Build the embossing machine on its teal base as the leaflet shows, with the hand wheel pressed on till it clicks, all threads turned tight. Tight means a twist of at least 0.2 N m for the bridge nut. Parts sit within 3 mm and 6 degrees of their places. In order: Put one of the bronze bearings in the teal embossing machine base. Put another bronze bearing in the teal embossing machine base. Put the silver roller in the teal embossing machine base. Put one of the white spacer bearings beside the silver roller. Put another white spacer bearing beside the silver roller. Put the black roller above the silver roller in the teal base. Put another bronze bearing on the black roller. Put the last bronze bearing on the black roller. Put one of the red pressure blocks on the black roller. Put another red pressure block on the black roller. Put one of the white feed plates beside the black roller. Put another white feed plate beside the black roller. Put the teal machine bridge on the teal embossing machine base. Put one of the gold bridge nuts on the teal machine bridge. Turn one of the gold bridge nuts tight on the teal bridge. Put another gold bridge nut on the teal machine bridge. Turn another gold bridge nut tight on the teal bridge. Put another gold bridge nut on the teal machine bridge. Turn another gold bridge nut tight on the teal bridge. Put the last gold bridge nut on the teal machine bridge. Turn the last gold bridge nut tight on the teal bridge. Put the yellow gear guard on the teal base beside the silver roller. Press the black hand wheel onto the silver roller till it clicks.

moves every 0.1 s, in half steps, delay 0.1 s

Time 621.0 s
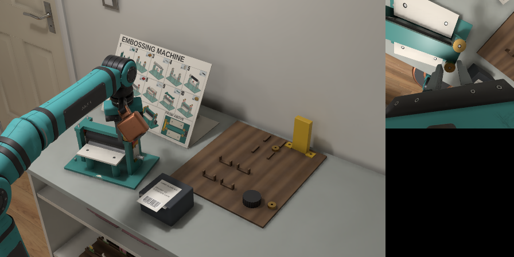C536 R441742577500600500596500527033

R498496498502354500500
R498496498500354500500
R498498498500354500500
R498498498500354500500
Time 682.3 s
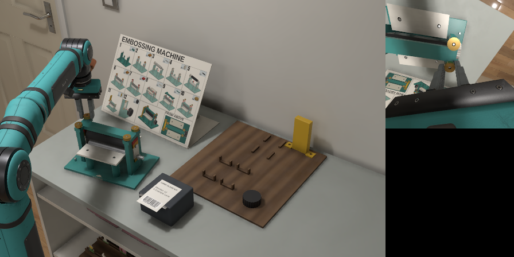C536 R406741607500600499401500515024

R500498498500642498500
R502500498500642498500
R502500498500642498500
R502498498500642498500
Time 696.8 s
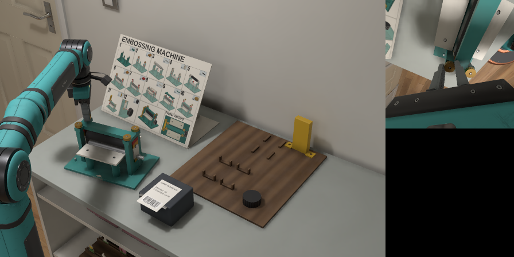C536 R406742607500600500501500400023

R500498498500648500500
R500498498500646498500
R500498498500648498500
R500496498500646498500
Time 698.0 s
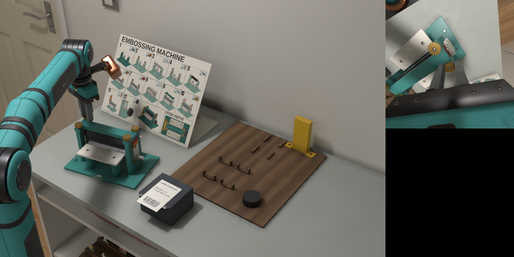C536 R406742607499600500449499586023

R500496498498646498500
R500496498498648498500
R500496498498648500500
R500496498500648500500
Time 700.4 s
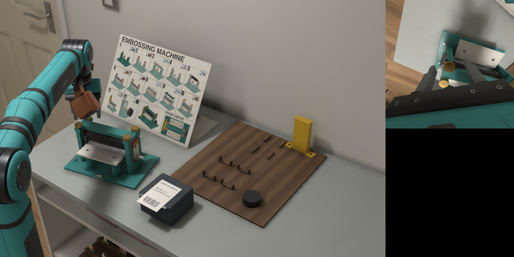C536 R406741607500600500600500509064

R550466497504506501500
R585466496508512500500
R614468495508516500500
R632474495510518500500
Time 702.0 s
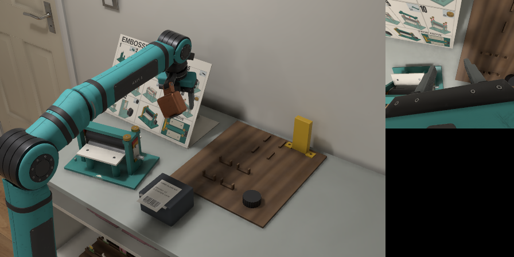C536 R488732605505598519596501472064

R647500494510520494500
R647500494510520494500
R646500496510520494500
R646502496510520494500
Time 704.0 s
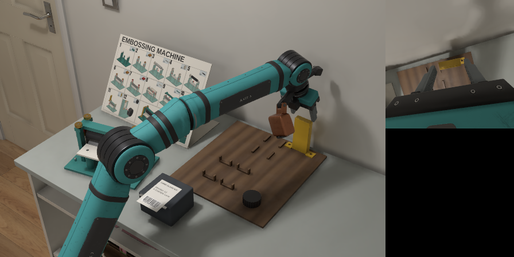C536 R582742602527591531575500434064

hold
hold
hold
R494496501
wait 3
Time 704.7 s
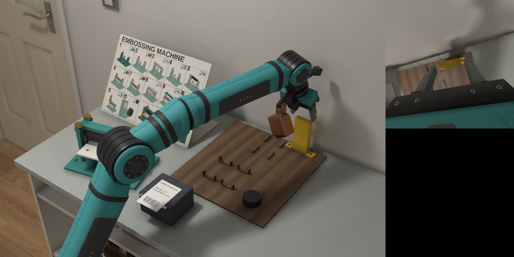C536 R581742602527591531575500434064

hold
R498504498
R498512498
R498524500
R498534500
R496540499
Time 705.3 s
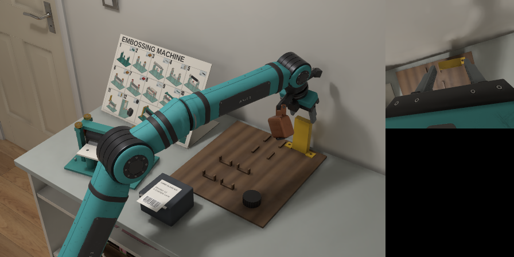C536 R581745602527591531575500434064

R497540497
R497530497
R497520497
R498510500
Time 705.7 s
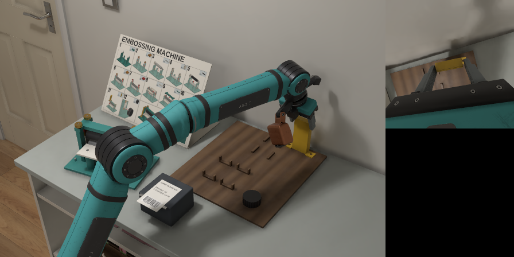C536 R581751602527591531575500434064

hold
hold
hold
hold
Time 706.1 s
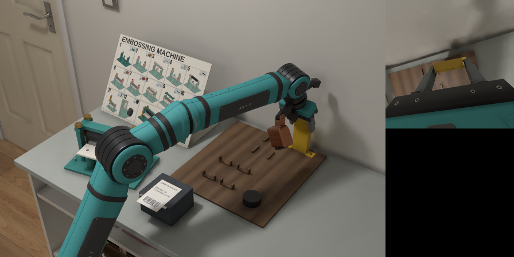C536 R581753602527591531575500434064

R497496497500500500460
R497496497500500500460
R497496497500500500460
R498496500500500500490
R498490500500500500490
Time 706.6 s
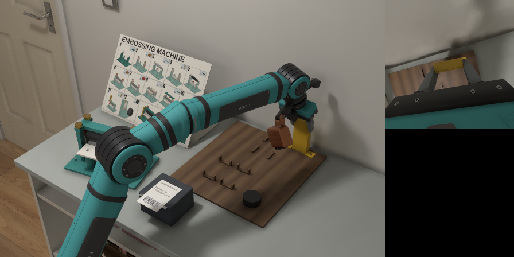C536 R581753602527591531575500434056

R498478500500500500490
R486456499498486502500
R467432501493462505500
R436418500486436509500
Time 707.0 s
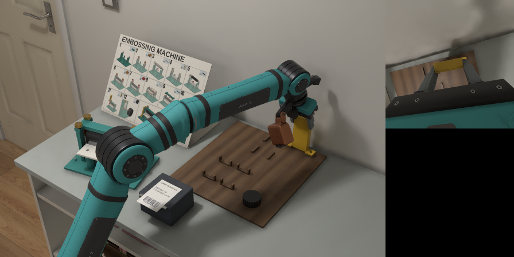C536 R580749602525592531577500437056

R404418499479414510500
R377426499475400509500
R361434498474394507500
R353440498475392503500
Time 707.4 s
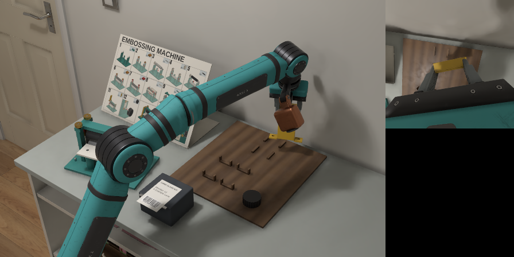C536 R563736602505596526599499486056

R353446498476392499500
R351452496478392497500
R353456496479392493500
R353460496481392492500
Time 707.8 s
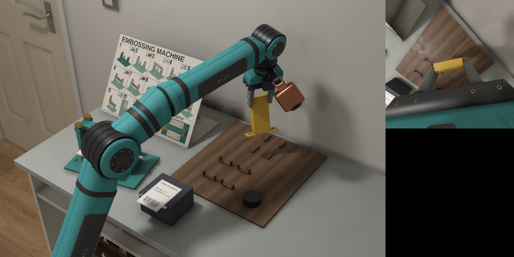C536 R539728602494599512589499546056

R353462498486392489500
R353464498490392490500
R353466498492390488500
R352468500496390491500
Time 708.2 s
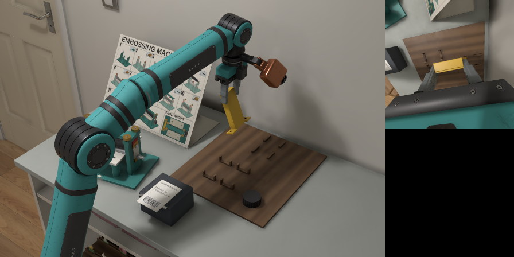C536 R516722602497600502546500589056

R352468502497390493500
R352470502501392496500
R350472502500392498500
R348474501502392502500
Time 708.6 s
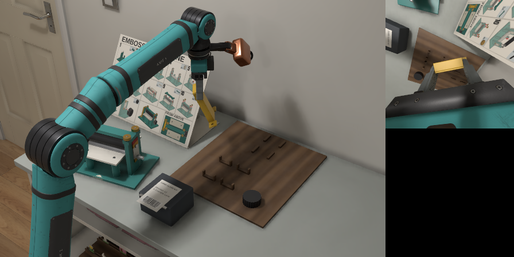C536 R495719603500600499492501600056

R348476503499390504500
R348476503496390507500
R346478503494390507500
R344478502492392508500
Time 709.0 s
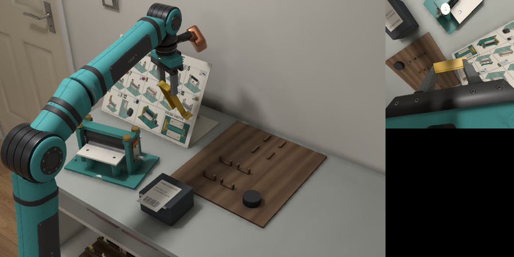C536 R467715603499600497430502571056

R344480502490392510500
R344482502486392509500
R346484501482392508500
R348484501478394505500
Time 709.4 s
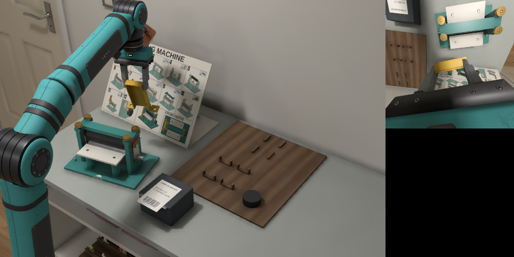C536 R445712604499600490403502524056

R350486502477394501500
R352488502476394497500
R354490502477394493500
R356494503477396491500
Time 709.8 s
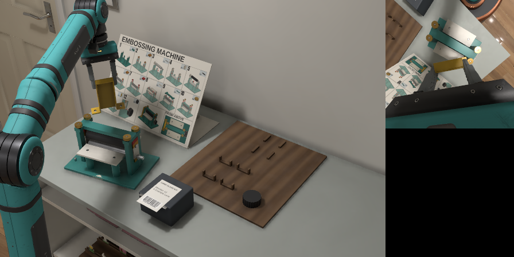C536 R421711604510597480407502464056

R362500504478398487500
R378508506481406484500
R403518505485420484500
R434538504490442490500
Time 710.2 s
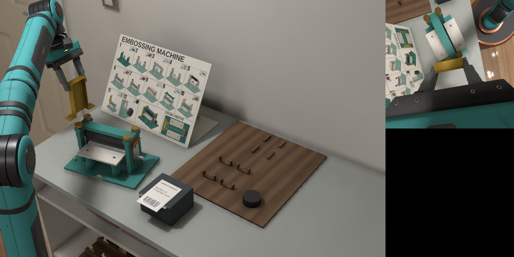C536 R398712605532592480446501416056

R465562500495468495500
R486592499
R498618498
R500630498
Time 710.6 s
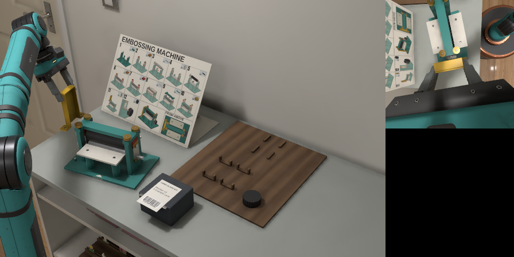C536 R393725606537591482458500409056

R500628498
R500608498
R500580498
R500550498
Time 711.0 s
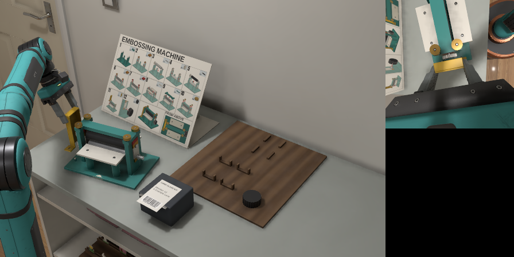C536 R393743606537591482458500409056

hold
hold
hold
R501498496
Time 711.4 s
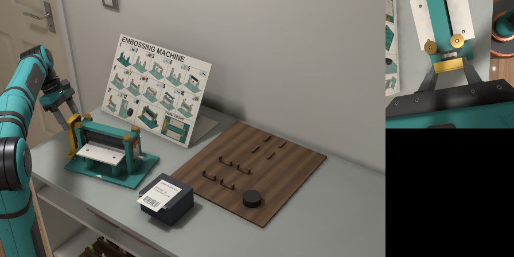C536 R393747606537591483458500409056

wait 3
R503498497
hold
hold
R503498497
hold
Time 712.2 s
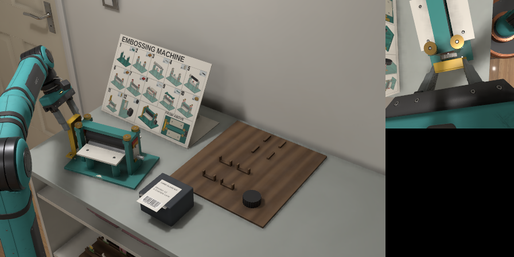C536 R394747605537591483458500409056

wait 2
R507498495
R512498492500502498500
R516498491
R516500491
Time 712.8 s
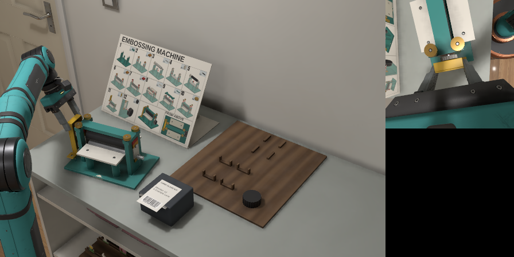C536 R395748605537591482457500410056

R514502493
R510504494
R505504495
R503504497
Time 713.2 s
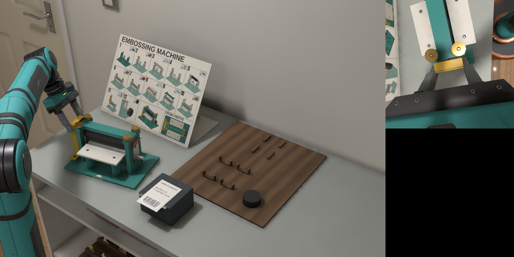C536 R397749604538591482457500410056

R500504498
R500506498
R500512498
R500516498
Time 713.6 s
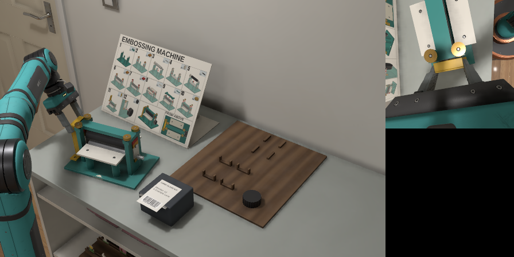C536 R397749604538591483457501410056

R500518498
R502520500
hold
R502520500499500504500
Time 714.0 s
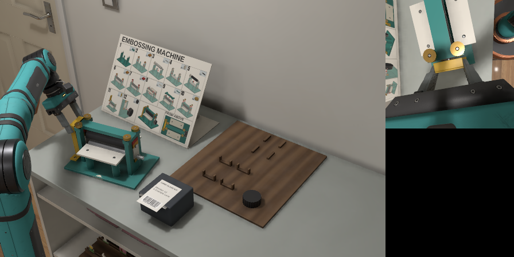C536 R397749604539591483457502410056

hold
hold
R502506498500500502500
R500492498500500500500
R501486496
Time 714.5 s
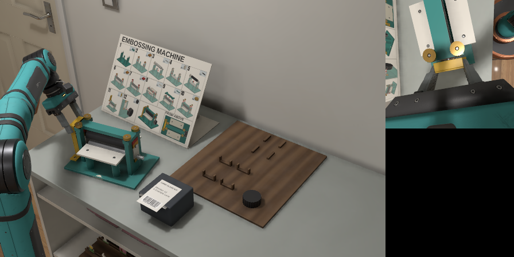C536 R396749604538591483457501410056

R501484496
R501484494
hold
hold
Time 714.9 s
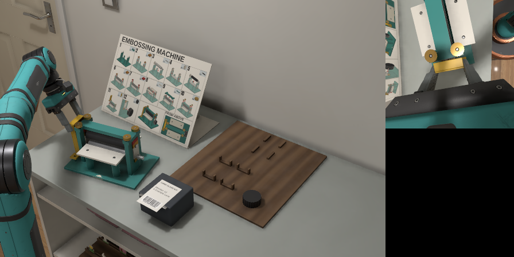C536 R397747604538591483457501410056

hold
R498498502500500502500
R497500503497500503500
hold
hold
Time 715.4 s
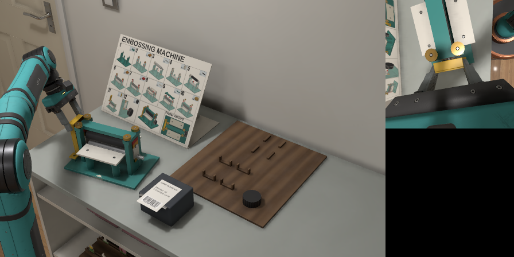C536 R396747604538591482457500410056

R500498498500500502500
hold
hold
hold
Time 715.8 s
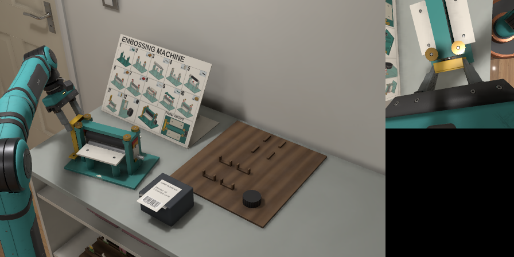C536 R396747604537591482457499410056

R496498499
hold
R498500498
R507500495
R510502494
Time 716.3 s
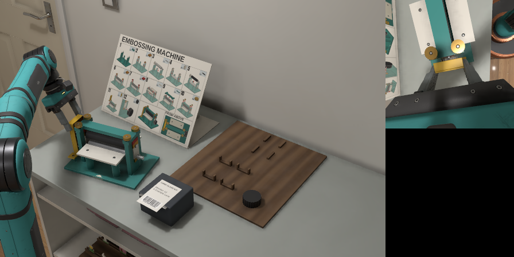C536 R396748604537591482457499410056

R508504493
R505504495
R503504497
R500504498
